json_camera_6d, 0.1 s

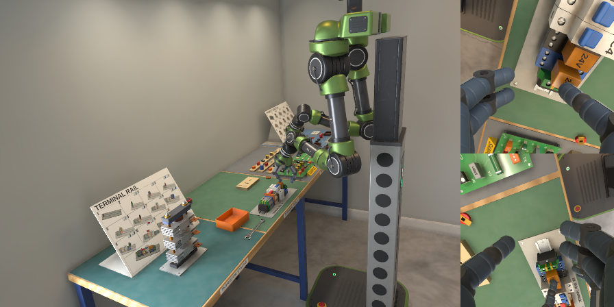R 349 -5 1848, 10 95 31, 70 15 -69, 45, tips 0 -31 146, 12 31 147, -12 30 147. L 287 133 1745, 18 88 45, -96 5 28, 44, tips 0 30 145, 12 -31 147, -12 -31 146. Base. Camera 779, -10 -95 -31
{"right": {"position": [0.349, -0.005, 1.848], "rotation": [0.702, -0.288, 0.651, 0.704, 0.150, -0.694], "gripper": 0.045, "thumb": [0.000, -0.031, 0.146], "index": [0.012, 0.031, 0.147], "middle": [-0.012, 0.030, 0.147]}, "left": {"position": [0.287, 0.133, 1.745], "rotation": [-0.225, 0.478, -0.849, -0.958, 0.049, 0.281], "gripper": 0.044, "thumb": [0.000, 0.030, 0.145], "index": [0.012, -0.031, 0.147], "middle": [-0.012, -0.031, 0.146]}, "base": [0.000, 0.000, 0.000]}

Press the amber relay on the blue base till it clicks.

{"right": {"position": [0.349, -0.005, 1.848], "rotation": [0.703, -0.287, 0.651, 0.704, 0.149, -0.694], "gripper": 0.045, "thumb": [0.000, -0.032, 0.145], "index": [0.012, 0.031, 0.147], "middle": [-0.012, 0.029, 0.146]}, "left": {"position": [0.291, 0.148, 1.747], "rotation": [-0.224, 0.476, -0.851, -0.956, 0.062, 0.286], "gripper": 0.045, "thumb": [0.000, 0.032, 0.146], "index": [0.012, -0.031, 0.147], "middle": [-0.012, -0.030, 0.147]}, "base": [0.000, 0.000, 0.000]}
